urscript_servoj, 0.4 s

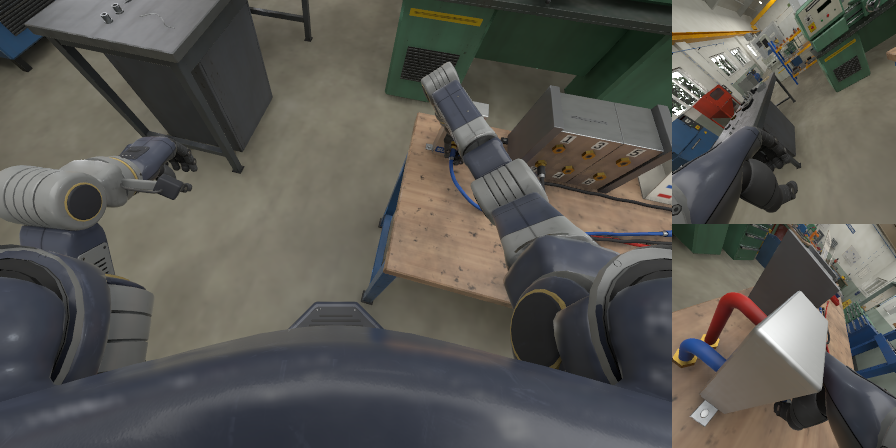R joints 17 60 -50 35 9 -102 107, 583 -346 923, -8 2 -100, -20 -98 0, 11, tips 12 34 124, 24 60 126, 4 59 126, -14 56 123, -28 54 109. L joints 98 34 -72 137 42 -88 8, 381 299 1098, 21 -1 -98, -98 0 -21, 25, tips 15 -27 124, 21 -67 125, 5 -67 125, -12 -68 121, -27 -70 109. Torso joints 683. Base. Head 0 66. Camera 85 2 1521, 41 0 -91, 0 -100 0
servoj([0.2935, 1.0454, -0.8741, 0.6076, 0.1497, -1.7755, 1.8741]) # right
rq_move(225) # right
set_thumb([0.012, 0.034, 0.124]) # right
set_index([0.024, 0.060, 0.126]) # right
set_middle([0.004, 0.059, 0.126]) # right
set_ring([-0.014, 0.056, 0.123]) # right
set_little([-0.028, 0.054, 0.109]) # right
servoj([1.7076, 0.5888, -1.2501, 2.3832, 0.7319, -1.5361, 0.1322]) # left
rq_move(187) # left
set_thumb([0.015, -0.027, 0.124]) # left
set_index([0.021, -0.067, 0.125]) # left
set_middle([0.005, -0.067, 0.125]) # left
set_ring([-0.012, -0.068, 0.121]) # left
set_little([-0.027, -0.070, 0.109]) # left
set_torso([0.683])
set_base([0.000, 0.000, 0.0000])
set_head([0.0003, 1.1502])

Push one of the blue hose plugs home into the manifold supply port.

servoj([0.2731, 1.0715, -0.8684, 0.5609, 0.1479, -1.7305, 1.8712]) # right
rq_move(254) # right
set_thumb([0.019, 0.070, 0.107]) # right
set_index([0.020, 0.039, 0.117]) # right
set_middle([0.005, 0.049, 0.121]) # right
set_ring([-0.012, 0.048, 0.120]) # right
servoj([1.6964, 0.5927, -1.2493, 2.3767, 0.7270, -1.5341, 0.1376]) # left
set_index([0.021, -0.068, 0.125]) # left
set_ring([-0.013, -0.067, 0.121]) # left
set_little([-0.027, -0.069, 0.110]) # left
set_base([0.000, 0.000, 0.0003])
set_head([0.0006, 1.1492])
